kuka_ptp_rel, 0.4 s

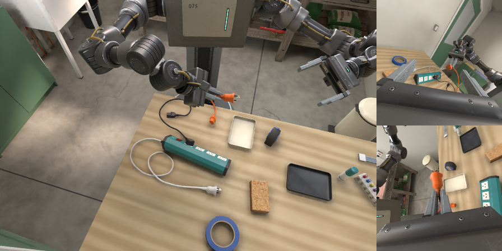R joints 93 20 -66 87 -70 29 -83, 525 28 1070, -20 75 -63, 91 -11 -41, 8. L joints 44 61 -6 108 -55 29 -85, 538 306 1147, 42 -90 -7, -86 -42 30, 110. Torso joints 644. Base. Camera 1014 -47 1667, -53 -3 -85, -4 100 -1

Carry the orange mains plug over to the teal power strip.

R: PTP_REL {A1 -4.19, A2 1.94, A3 6.57, A4 2.57, A5 1.84, A6 -1.40, A7 16.01}
R: GRIP(0.0)
L: PTP_REL {A1 0.20, A2 -0.08, A3 -0.08, A4 0.07, A5 -0.05, A6 -0.12, A7 0.16}
L: GRIP(70.0)
